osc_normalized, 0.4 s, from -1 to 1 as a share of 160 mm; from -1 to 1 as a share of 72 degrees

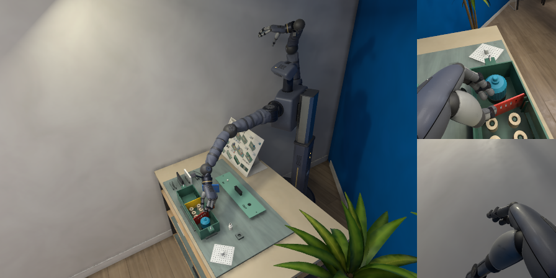R 222 8 826, 68 7 -73, 59 54 60, 96, tips 15 -12 123, 21 106 124, 4 106 125, -13 107 122, -28 104 102. L 105 956 111, 13 48 -87, 96 -28 -1, 16, tips 15 -31 124, 24 -62 125, 6 -63 125, -10 -40 66, -22 -39 60. Base. Camera -627 1666 1219, 56 -63 -53, -78 -62 -10

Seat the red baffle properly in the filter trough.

[0.000, 0.000, 0.000, 0.000, 0.000, 0.000, -1.00, 0.000, 0.000, 0.000, 0.000, 0.000, 0.000, 0.000, 0.000, 0.000, 0.000, 0.000, 0.000, 0.000, 0.000, 0.000, -0.002, 0.009, -0.058, 0.000, -0.005, -0.001, 0.67, 0.000, 0.000, 0.000, 0.000, 0.000, 0.000, 0.000, 0.000, 0.000, 0.000, 0.000, 0.000, 0.000, 0.000, 0.000, 0.000, 0.000, 0.000]
